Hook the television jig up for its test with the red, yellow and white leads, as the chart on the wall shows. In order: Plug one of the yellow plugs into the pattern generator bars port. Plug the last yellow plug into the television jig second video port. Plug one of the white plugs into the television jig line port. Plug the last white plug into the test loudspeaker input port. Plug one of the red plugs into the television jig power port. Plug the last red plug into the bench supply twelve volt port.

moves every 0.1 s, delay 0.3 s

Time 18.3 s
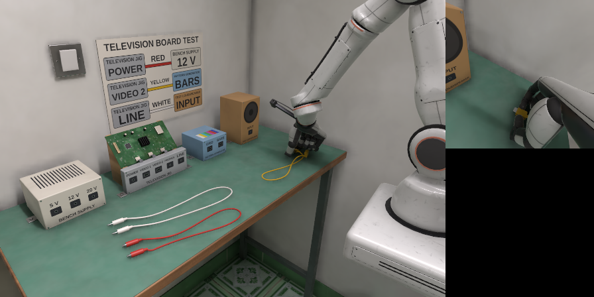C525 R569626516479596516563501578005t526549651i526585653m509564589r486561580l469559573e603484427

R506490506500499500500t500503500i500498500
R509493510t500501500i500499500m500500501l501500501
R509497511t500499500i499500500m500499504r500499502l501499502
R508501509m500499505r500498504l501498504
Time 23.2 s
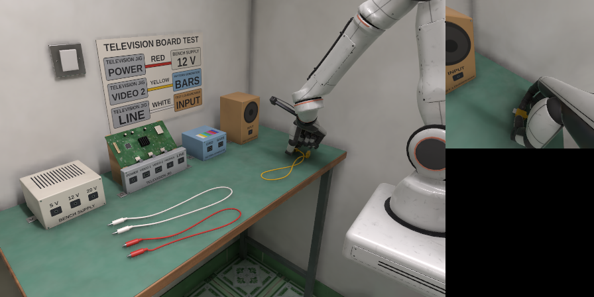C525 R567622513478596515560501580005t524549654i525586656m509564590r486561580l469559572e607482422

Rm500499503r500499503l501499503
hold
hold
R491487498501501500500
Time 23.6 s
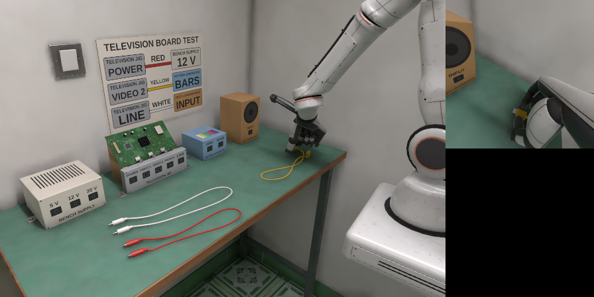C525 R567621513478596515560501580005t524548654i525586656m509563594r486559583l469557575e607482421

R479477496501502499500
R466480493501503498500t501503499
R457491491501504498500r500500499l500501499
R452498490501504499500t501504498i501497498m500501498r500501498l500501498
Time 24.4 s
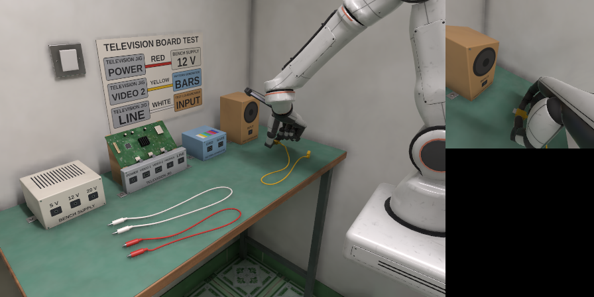C525 R546613509482596519566497575005t524548654i525586656m509563594r486560584l469558576e600483420

R452503490501504500500r500501498
R455505491500503500500
R460506493500502500500
R469505499500501500500
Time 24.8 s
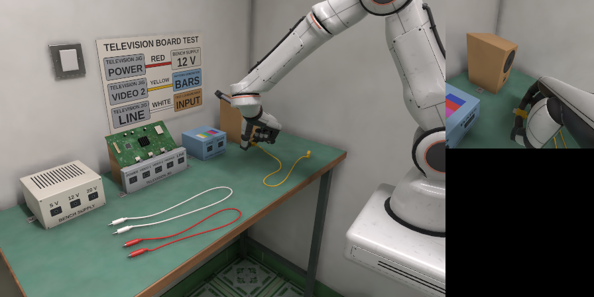C525 R525614505486596523570494571005t525549654i525586656m509564590r485561580l469559573e586489423

R478503503500500500500
R490501504500500501500
R498500502
hold
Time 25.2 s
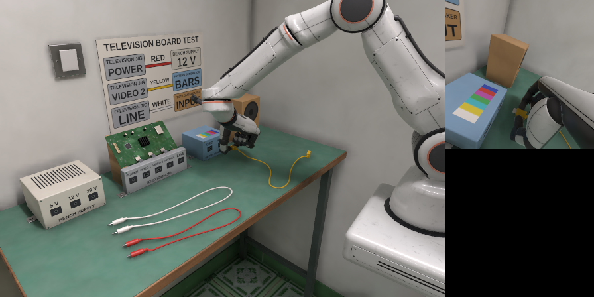C525 R509616503488596523573492568005t525549654i525586656m510564589r486561580l468559572e573497425

Rt500503499i500497499
Rt500501500i500498500m500499502r500499502l501499502
Rm500499504r500499503l501499503
Rm500499505r500499504l501498504
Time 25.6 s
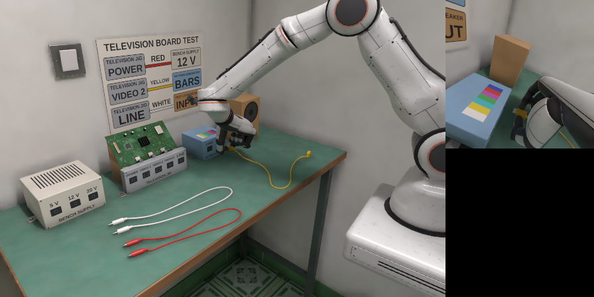C525 R507616503487596523573493568005t525549654i525586656m510564589r486561580l468559572e571499426

Rr500499503l501499503
hold
Rm500499502r500499501
R501499500t501503499l501500501
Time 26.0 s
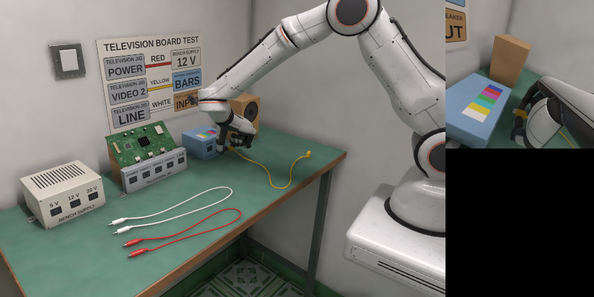C525 R507616503487596523573493568005t524548654i525586657m510563594r486560583l469558576e571499426

R498498504500500501500t501505498i501496498m500500499r500501499l501500499
R495497508499501502500i501495498m500501496r500501497l500501497
R494497510t501506498m500500496r500501496l500501497
R494497509m500501496r500501496l500501497
R494498507500500501500l500501498
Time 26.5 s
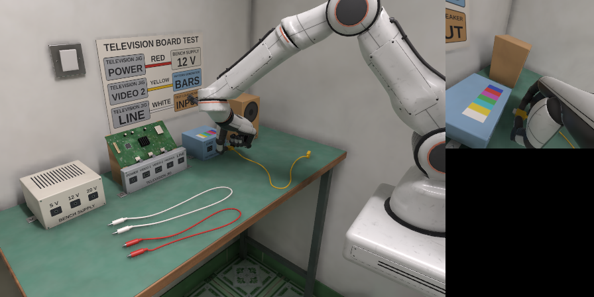C525 R507616504487596523573493568004t525548654i525586657m510562596r486559585l470557577e571499426

R495499506m500501498r499501498
R495499506
R496499505
Ri501494497
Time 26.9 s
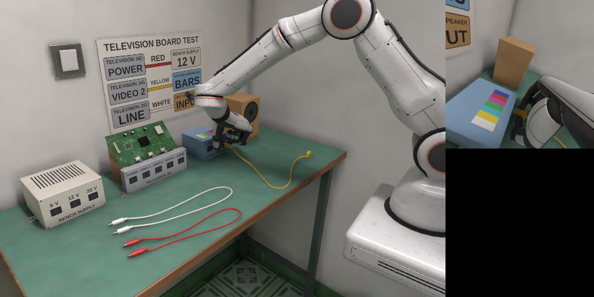C525 R504615508486596522573495568004t525549654i525586657m510563590r486560580l469559573e570501428

Ri501495498
Rt501506497i501494497
Rt501507497i501493497
Rt501508496i501492496
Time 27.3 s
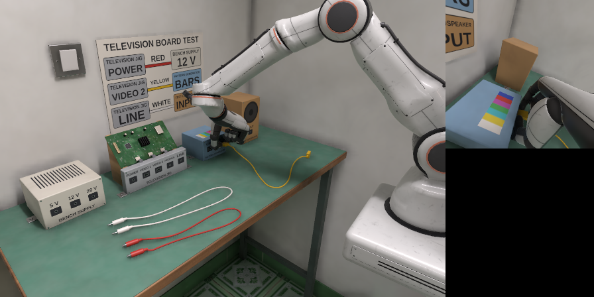C525 R502615510485596522574495568004t524549654i525586656m510564589r485561580l468559572e569503429

Rt502509496i502490496
Rt502511495i502489495
R500499501
R499500502
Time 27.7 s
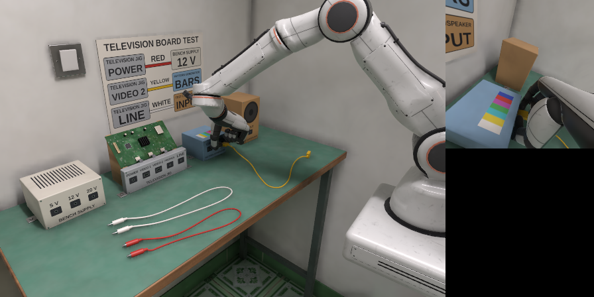C525 R502615510485596523573495568004t524550654i525585656m510564589r485561580l468559572e569502429

hold
hold
hold
R504499497
R507499494
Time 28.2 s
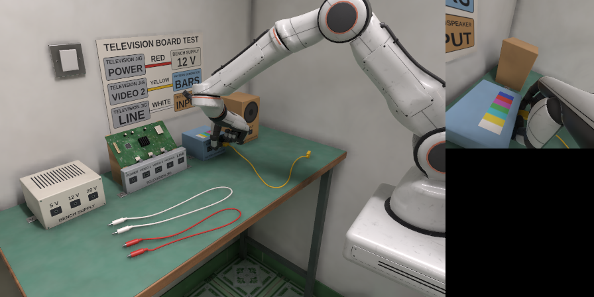C525 R502616510485596523574495568003t524550653i525585656m510564589r485561580l468559572e568503429

R507499494t502509496i502491496r500501499
Rt501505498i501494498m500501499
Rt501504498i501495498
hold
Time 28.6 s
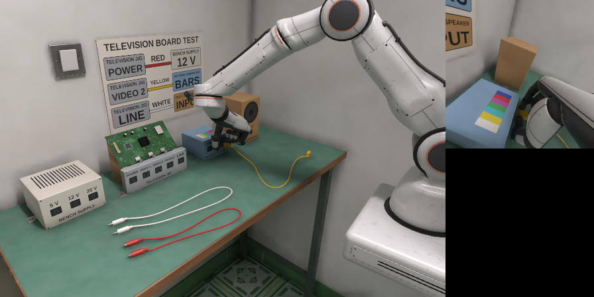C525 R503616508485596523573495568003t524550654i525585656m510564589r485561580l468559572e569502429

hold
R511498490499498500500
R520498481499496500500
R524505477498492502500t501506498i501494497
R522515479497490503500t501507498i501493497
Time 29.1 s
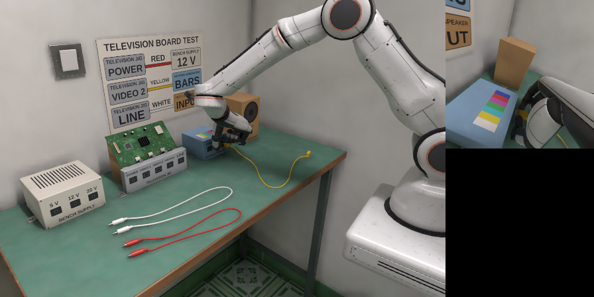C525 R503615508485596523573495568005t525549654i525585656m510565589r486561579l468559572e570501428

R515521486498493502500t501509497i501492496
R506520494499497501500t501510496i501491496
R502515498499499500500t501511495i502490495
R501507500t501509496i502491496
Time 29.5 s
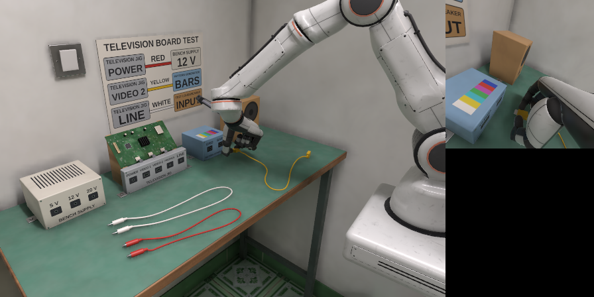C525 R512619499481596518566499575005t525549654i525585656m510565589r486561579l468559572e578494424

Rt501508497i501492496
R501500500t501507498i501493498
Rt501508497i501492497
Rt501509496i501491496
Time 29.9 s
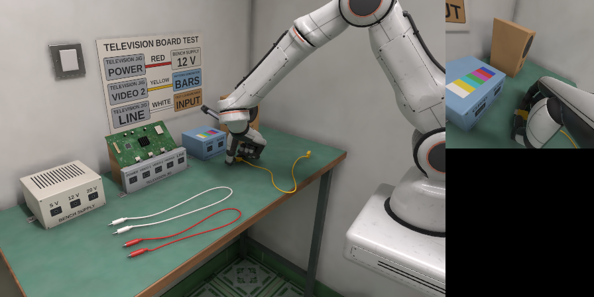C525 R513625498480596517563500577004t525550653i525585656m510565589r486561579l468559572e577495425

Rt501507497i501492497
Rt500502499i500497499
Rt500499500i500501500
Rt500499500
Rt500498500i500502500
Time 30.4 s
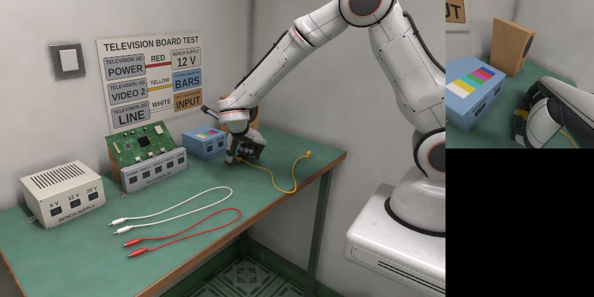C525 R513625498480596517563500577004t525549654i525585656m510565589r486561579l468559572e577495425

Rt500498500i499503500
Rt500493500i499506500m500499503r500499502l500499502
Rt500491501i499508501m500498509l500500504
Rt500491502i499508501m500497510r500497508l501497507
Rt500493502i499507501m499498510r500498505l501499504
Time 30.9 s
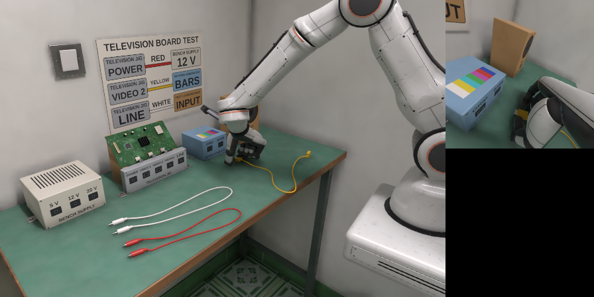C525 R513625498480596517563500577008t524547653i525588655m510565589r486561579l468559572e577495425

Ri499505502m499500508r501496506l502498507
Rt499496502r500497505l501499506
Rl501498504
Rt500501501i500501501m500500502r500501505l500499502
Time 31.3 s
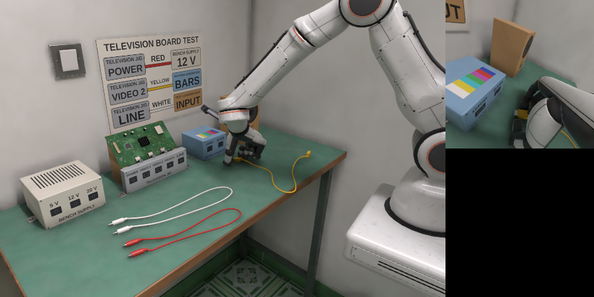C525 R513625498480596517564500577018t525539654i524595656m509561601r486558586l469557579e577495425

Rt500505499i500498499m501500500r500502502l501500500
R501500500t500508498i501495498m500500496r500502498l501501497
R502496499t500511497i501491497r500500496
R502489496t500509497i501492497m500500495r500500496l501501496
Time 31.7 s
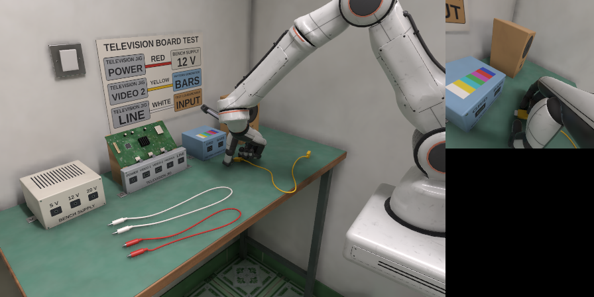C525 R513625498480596517564500577020t525538655i524596656m509562605r486555591l469555584e577495425

R504482490t501504499i501495499m500500496r500500496l501501496
R506481485t500491503i499505503m500500503r500500503l500500503
R505488489m500502505r499501505l499500504
R502496496t499492502
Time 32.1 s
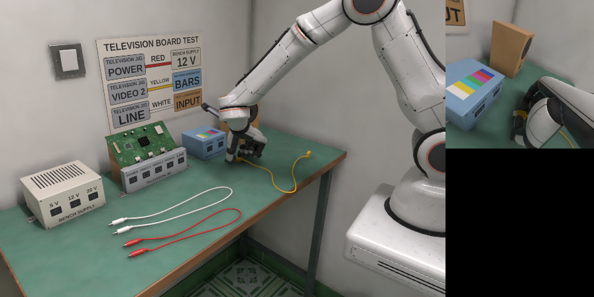C525 R514622497480596517563500577004t525550651i525588653m509562599r486557588l470556580e578494424

Rm500500503r500500503l500500502
Rl501499501
R502498499
R503496495m500500501
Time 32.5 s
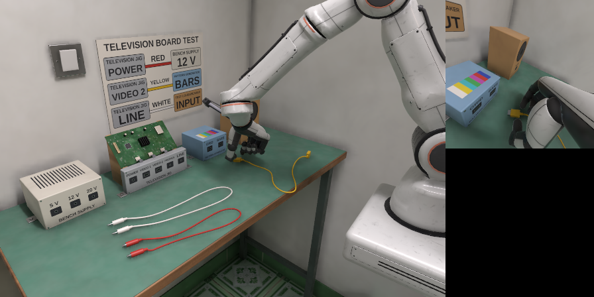C525 R515618493479596517564500577017t525540655i524593656m509563603r486557592l469557583e582491420

R505493491m500500501
R504494493
R502497497500499501500
hold
